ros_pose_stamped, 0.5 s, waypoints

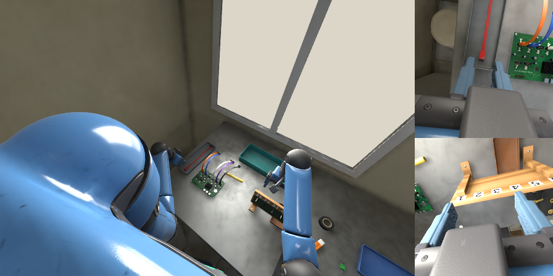R 531 36 232, 0 0 -100, 0 -100 0, 94. L 424 524 120, 48 -1 -88, -1 -100 0, 30. Base. Camera 91 51 920, 52 44 -74, 65 -76 0
right_pose: {position: {x: 0.5306, y: 0.0356, z: 0.2325}, orientation: {x: 1.000, y: 0.000, z: 0.000, w: 0.000}}
right_gripper: {position: 0.0940}
left_pose: {position: {x: 0.4243, y: 0.5237, z: 0.1197}, orientation: {x: 0.969, y: -0.006, z: 0.245, w: 0.002}}
left_gripper: {position: 0.0303}
base: {forward: 0.0000, left: 0.0000, turn_left: 0.000}

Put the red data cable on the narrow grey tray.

finished: true
